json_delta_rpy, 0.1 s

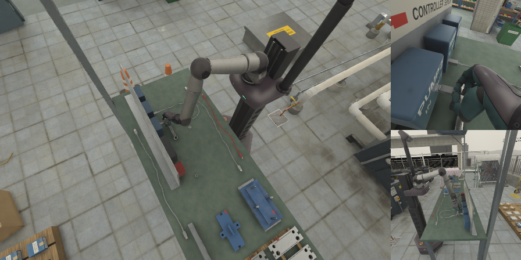R 595 -120 39, 43 -8 -90, -12 -99 3, 0, tips 17 36 106, 19 53 108, 7 43 69, -10 40 61, -21 40 55. Base. Camera 763 498 1227, -25 -36 -90, -87 49 5

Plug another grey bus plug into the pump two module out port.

{"arm": {"position": {"x": 2.8, "y": 1.6, "z": 0.2}, "index": {"index_x": 0.0, "index_y": -0.9, "index_z": 0.2}, "middle": {"middle_x": 0.0, "middle_y": 0.0, "middle_z": -1.2}, "little": {"little_x": 0.0, "little_y": 0.6, "little_z": -1.4}}}
